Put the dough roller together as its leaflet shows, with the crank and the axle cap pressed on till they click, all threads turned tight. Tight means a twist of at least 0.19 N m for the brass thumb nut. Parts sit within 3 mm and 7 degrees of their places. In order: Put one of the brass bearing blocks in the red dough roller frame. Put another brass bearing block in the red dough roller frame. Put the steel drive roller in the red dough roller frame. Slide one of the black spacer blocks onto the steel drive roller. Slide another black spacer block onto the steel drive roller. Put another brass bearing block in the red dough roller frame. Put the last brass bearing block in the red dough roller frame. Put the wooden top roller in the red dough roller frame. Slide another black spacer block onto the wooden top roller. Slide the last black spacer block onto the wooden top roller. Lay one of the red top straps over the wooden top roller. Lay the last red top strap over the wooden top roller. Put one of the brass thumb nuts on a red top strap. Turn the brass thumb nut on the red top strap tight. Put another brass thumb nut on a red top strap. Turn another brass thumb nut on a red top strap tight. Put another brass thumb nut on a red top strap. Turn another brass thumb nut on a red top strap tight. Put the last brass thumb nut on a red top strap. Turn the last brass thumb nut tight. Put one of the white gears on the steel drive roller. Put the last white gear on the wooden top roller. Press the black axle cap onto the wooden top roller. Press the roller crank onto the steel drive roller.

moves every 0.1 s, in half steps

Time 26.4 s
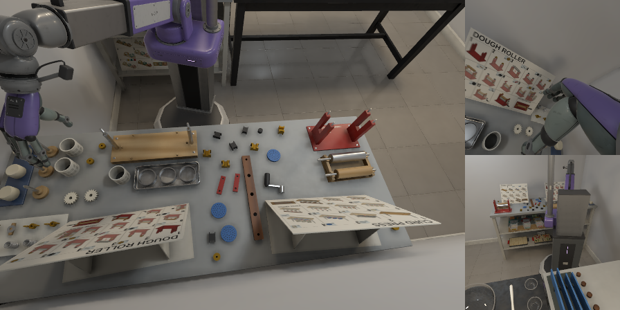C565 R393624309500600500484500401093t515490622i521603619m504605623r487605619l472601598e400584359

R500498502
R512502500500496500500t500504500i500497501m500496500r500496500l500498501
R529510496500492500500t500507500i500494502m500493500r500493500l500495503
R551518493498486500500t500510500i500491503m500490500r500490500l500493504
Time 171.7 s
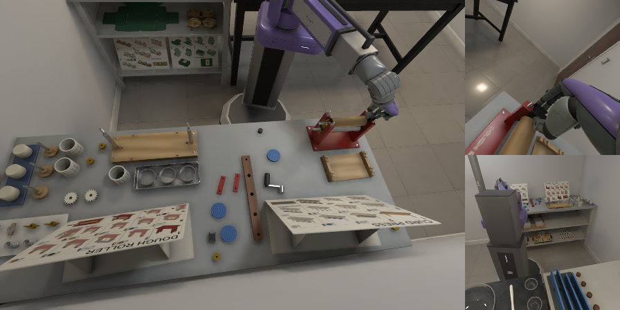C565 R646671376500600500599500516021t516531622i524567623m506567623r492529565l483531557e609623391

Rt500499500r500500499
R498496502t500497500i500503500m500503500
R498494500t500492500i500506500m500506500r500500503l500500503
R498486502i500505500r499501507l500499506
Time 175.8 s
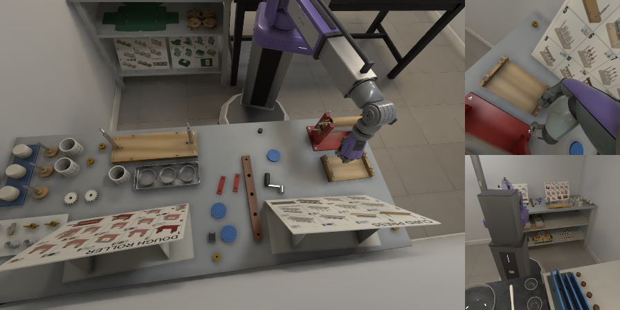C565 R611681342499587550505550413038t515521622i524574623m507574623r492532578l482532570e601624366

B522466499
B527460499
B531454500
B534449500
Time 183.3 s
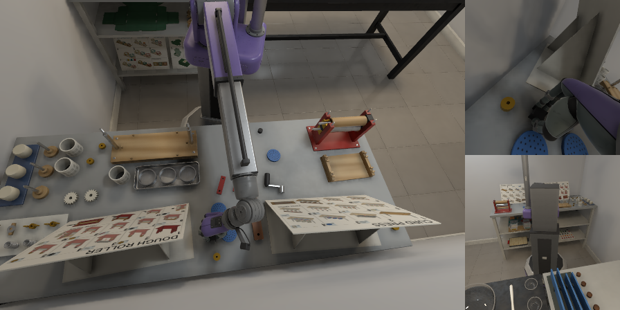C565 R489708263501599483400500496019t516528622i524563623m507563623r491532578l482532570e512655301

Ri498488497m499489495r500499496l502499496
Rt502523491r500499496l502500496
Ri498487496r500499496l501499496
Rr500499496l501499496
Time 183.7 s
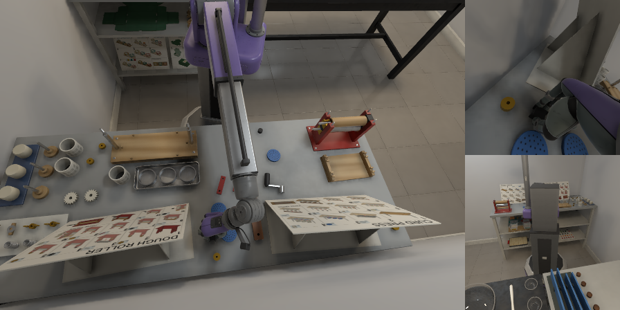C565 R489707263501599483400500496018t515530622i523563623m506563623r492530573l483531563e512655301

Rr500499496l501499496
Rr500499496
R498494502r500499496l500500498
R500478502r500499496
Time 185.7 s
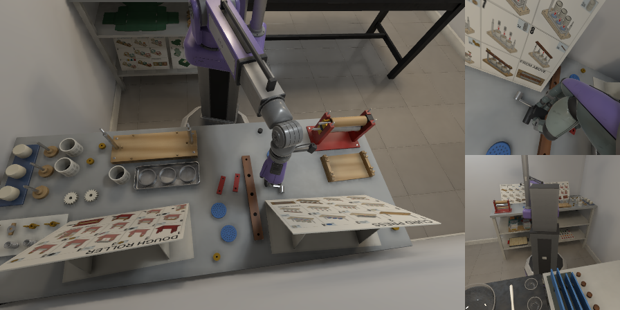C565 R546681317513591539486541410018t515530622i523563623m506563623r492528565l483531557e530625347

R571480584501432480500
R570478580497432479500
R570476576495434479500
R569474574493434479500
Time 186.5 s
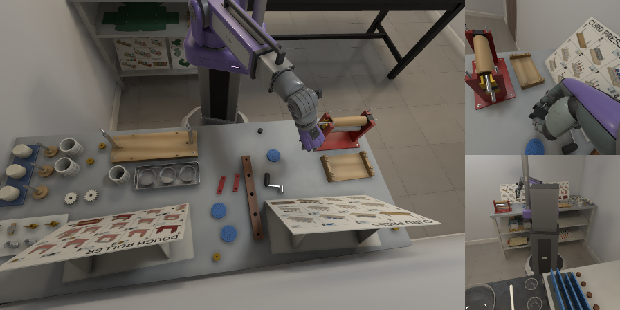C565 R575671347501594533575521438018t515530622i523563623m506563623r492528565l483531557e538620367

R562466561481438473500
R560464561478442471500
R560464561476442470500
R556468560474446470500
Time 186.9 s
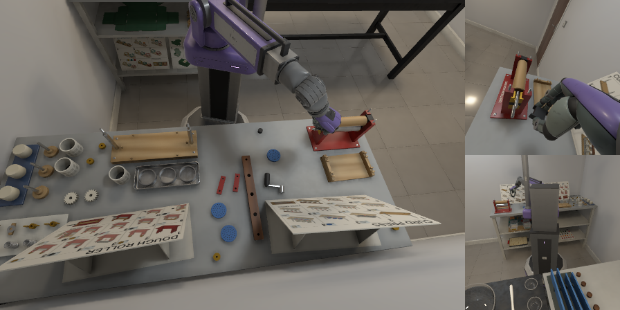C565 R588664359507598518597498474018t515530622i523563623m506563623r492528565l483531557e543619375

R551474555476452470500
R540482546479460475500
R533490539483468479500
R525500528486478482500
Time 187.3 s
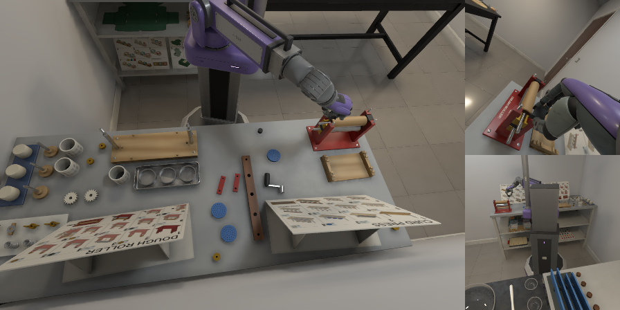C565 R598660369520598506598479506018t515530622i523563623m506563623r492528565l483531557e546619380

R514510518492486487500
R505508509
R501504504498498498500
hold
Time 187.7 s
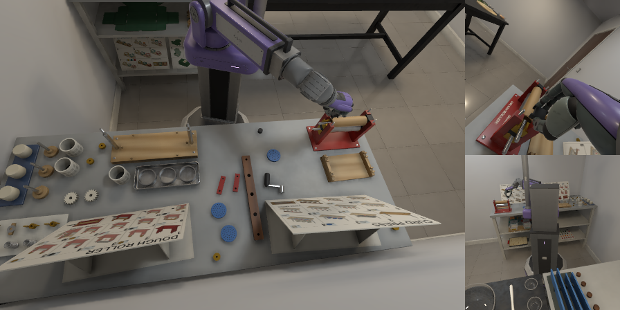C565 R601662371525597503596474513018t515530622i523563623m506563623r492528565l483531557e546622382

R498498502
hold
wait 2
R498500500
hold
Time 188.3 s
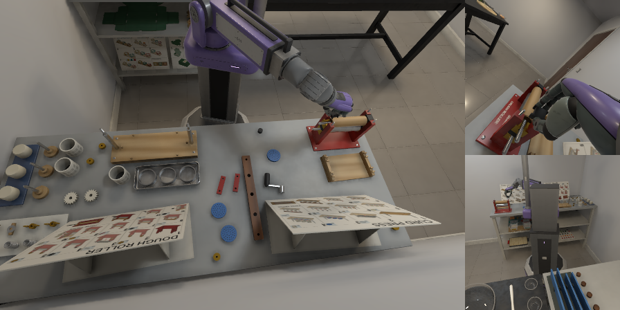C565 R601662371526597503596474513018t515530622i523563623m506563623r492528565l483531557e546622382

hold
R498498500t502522492r500501498
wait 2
R498518502502502502500
R497538504504504503500
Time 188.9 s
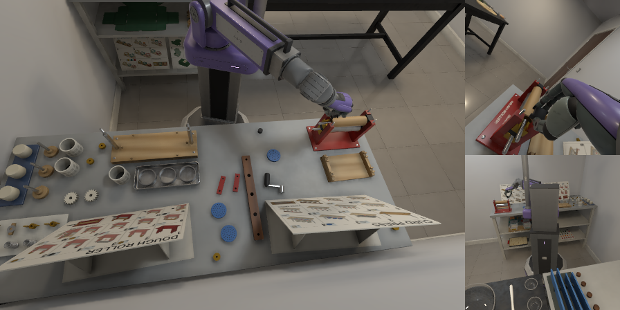C565 R601664371525597503596475512018t515530622i523562623m506563622r492529564l483531557e546623382

R497536504502504502500
R496522501
R497508504
R497502506502500500500
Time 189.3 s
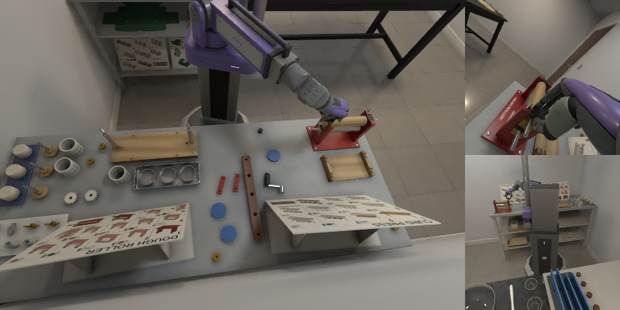C565 R600669371524597504596476510018t515530622i523562623m506563622r492529564l483531557e546628383

R498500502510498501500
R499500496518496502500
R499500492522494503500
R501502492522494503500
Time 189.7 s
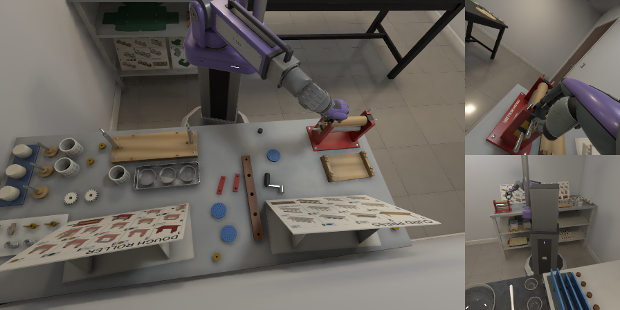C565 R601670371523596514597476510018t515530622i523562623m506563622r492529564l483531557e547628378

R503500496514496502500
R504500499506498503500
R504498501499500510500
R504500501498500518500
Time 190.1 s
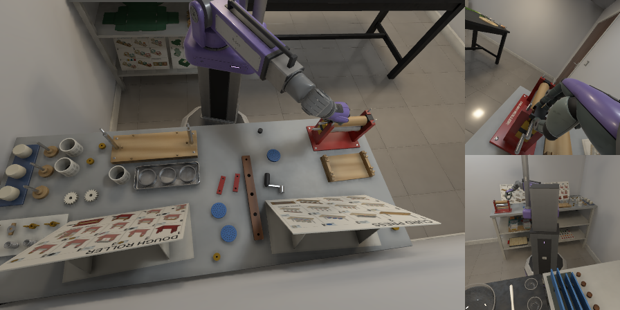C565 R601670371519596521597479510018t515530622i523562623m506563622r492529564l483531557e550628374

R506500501497500522500
R506502501497500524500
R504504503497500524500
R504506503497500522500
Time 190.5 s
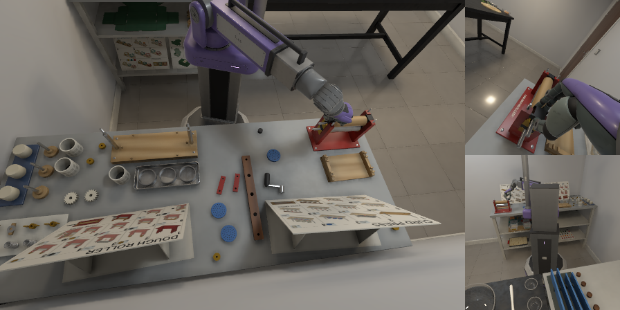C565 R602671371502598519599495511018t514530622i523562623m506563622r492529564l483531557e557624374

R502504502498500514500
hold
hold
R498502500t502518494i499491498m500492497
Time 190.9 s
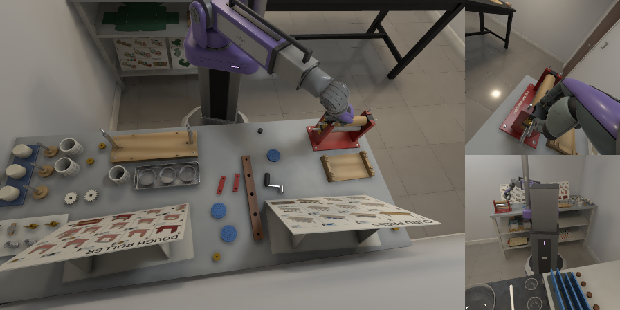C565 R602672371496598518599502511018t514530622i523562622m506563622r492529564l483531557e560623374

Rt500506498i500497499m500497499r500500499
Rt500499500i500501500m500501500r500501500l501500500
Rr499500500l499500500
R496500501i500501500m500502500r500500499l499500500
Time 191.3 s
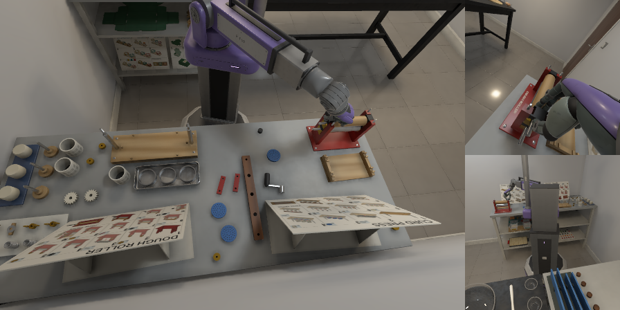C565 R603672371496598518599502511021t515527622i523563623m506563622r492529564l483531556e560623374

Rt500500499i500501500r500500499l501500500
R498498502t500498500i500503500m500504501l501500500
R498494500t500494500i500507500m500509501r500500503l500500502
R498486500t500496500m500510501r499501506l500500508
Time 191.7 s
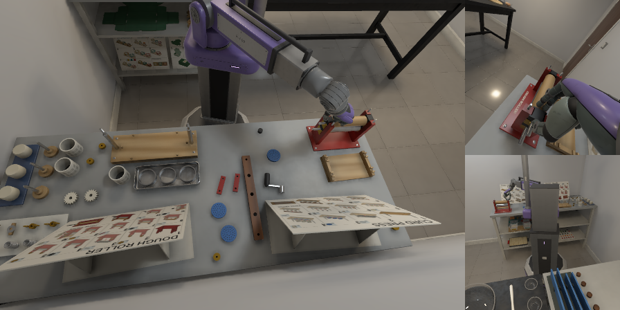C565 R602671371496598518599502511027t514525622i523567623m506568622r492529564l482531557e560623374

R498478500r499500506l500501510
R498470502i500502500m500501500l500501506
R498466502r500500506
R498476502l500501502
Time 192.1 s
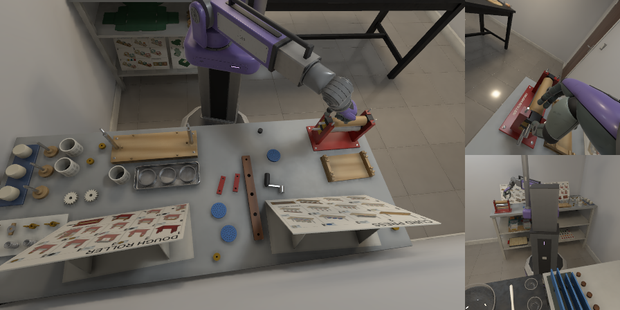C565 R602666371496598518599502511035t514523622i523572623m506573623r492529572l482531565e560619374

Rm500499500r500501503l501501502
Rr500502503l500501505
hold
hold
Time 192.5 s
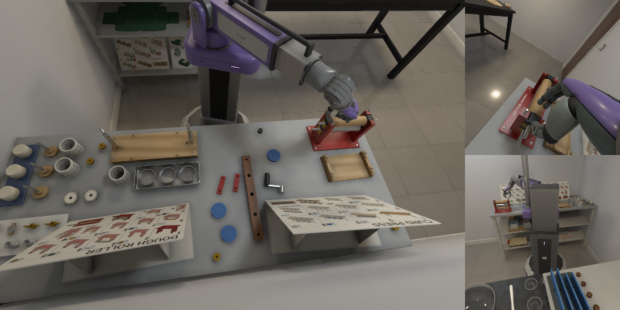C565 R602665371496598518599502511034t514523622i523572623m506572623r492531577l482532569e560618374

R494482497501504504500
R489466492505510507500
R480468485508520513500
R473482478511530520500
